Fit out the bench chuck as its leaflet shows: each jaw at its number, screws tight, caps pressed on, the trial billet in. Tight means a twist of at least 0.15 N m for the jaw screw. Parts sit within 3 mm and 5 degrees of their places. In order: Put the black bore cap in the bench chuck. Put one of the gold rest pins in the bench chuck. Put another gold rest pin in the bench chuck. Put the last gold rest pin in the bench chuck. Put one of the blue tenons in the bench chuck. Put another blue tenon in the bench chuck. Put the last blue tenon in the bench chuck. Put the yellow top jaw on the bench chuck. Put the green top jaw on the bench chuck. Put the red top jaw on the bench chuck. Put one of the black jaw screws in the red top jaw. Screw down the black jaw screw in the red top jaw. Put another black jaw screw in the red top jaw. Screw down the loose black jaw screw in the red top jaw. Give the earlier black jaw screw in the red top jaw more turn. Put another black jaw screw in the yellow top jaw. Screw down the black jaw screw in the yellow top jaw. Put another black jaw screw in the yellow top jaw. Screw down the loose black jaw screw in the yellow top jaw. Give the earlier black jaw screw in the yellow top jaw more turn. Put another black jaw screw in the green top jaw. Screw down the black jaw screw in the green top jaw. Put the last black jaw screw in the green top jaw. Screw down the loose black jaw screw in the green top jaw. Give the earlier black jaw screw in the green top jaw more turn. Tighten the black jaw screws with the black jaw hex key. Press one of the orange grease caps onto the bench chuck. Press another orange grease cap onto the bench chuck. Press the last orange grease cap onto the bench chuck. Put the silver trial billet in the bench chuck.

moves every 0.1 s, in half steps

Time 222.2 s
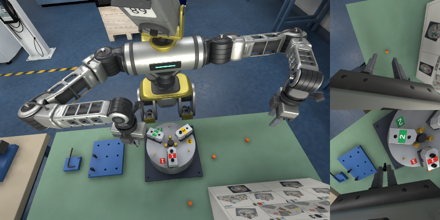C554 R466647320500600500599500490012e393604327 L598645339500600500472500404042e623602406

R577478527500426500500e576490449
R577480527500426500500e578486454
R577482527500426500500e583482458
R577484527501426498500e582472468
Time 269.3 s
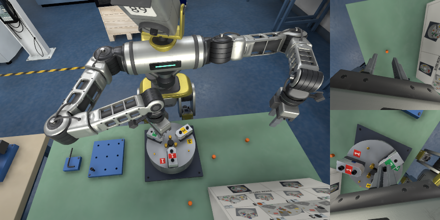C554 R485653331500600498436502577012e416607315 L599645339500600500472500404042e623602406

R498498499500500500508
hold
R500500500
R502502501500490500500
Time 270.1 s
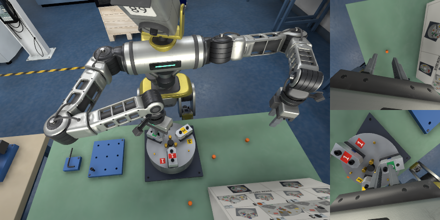C554 R486654331500600500409500541020e416607315 L598645339500600500472500404042e623602406

R499500502499394502500
R500500500500392500500
R500500500500392500500
R500500500500394500500
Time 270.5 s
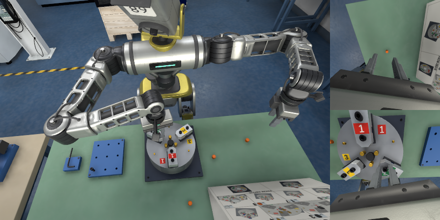C554 R486654331500600500407500464020e416607315 L598645339500600500472500404042e623602406

R500500500500394500500
R500500500500394500500
R500500500500392500500
R500500500500392500500
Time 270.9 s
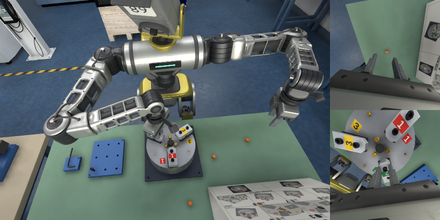C554 R486654331500600500460500408020e416607315 L599645339500600500472500404042e623602406

R500500500500394500500
R500500500500394500500
R500500500500394500500
R500500500500392500500
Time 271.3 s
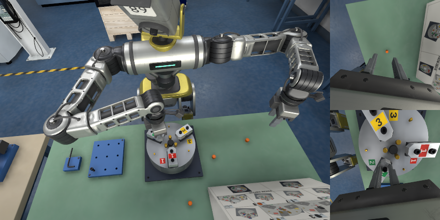C554 R486654331500600500537500407020e416607315 L599645339500600500472500404042e623602406

R500500500500392500500
R500500500500394500500
R500500500500394500500
R500500500500392500500
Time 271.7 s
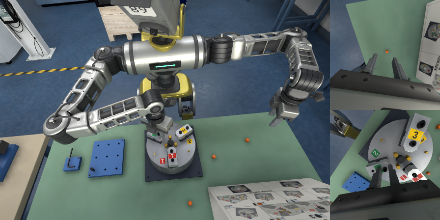C554 R486654331500600500592499461020e416607315 L599645339500600500472500404042e623602406

R500500500499392502500
R500500500499394502500
R500500500502394501500
R500500500502394501500
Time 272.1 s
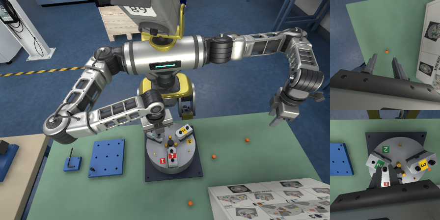C554 R486654331500600500592500539020e416606315 L599645339500600500472500404042e623602406

R500500500500394500500
R500500500500392500500
R500500500500392500500
R500500500500408500500
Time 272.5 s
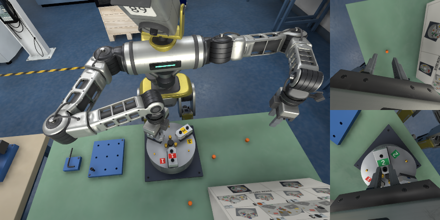C554 R486654331500600500538500592020e416606315 L599645339500600500472500404042e623602406

R500500500500436500500
R500500500500464500500
R500500500500486500500
hold
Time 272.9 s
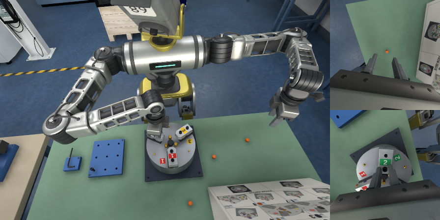C554 R486654331500600500516500599020e416606315 L599645339500600500472500404042e623602406

hold
R500500500500500500480
hold
hold
hold
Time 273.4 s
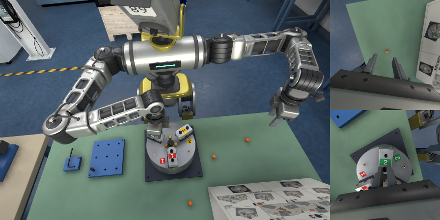C554 R486654331500600500515500599012e416606315 L599645339500600500472500404042e623602406

R500500500500526500500e498492499
R500500500500570500500
R500500500500600500500
R500500500500610500500
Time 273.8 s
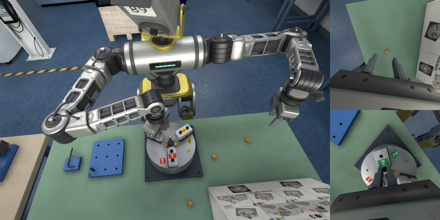C554 R486654331500600500556500583012e416605315 L599645339500600500472500404042e623602406

R500500500500612500500
R500500500500614500500
R500498500500614500500
R500498500500614500500
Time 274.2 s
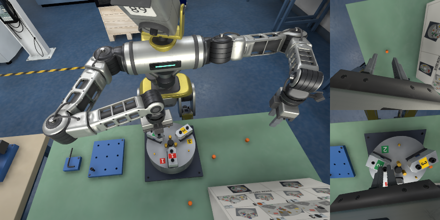C554 R486654331500600500599500514012e416606315 L599645339500600500472500404042e623602406

R500498500500612500500
R500498500500612500500e498494499
R500498500500614500500
R500498500498614499500
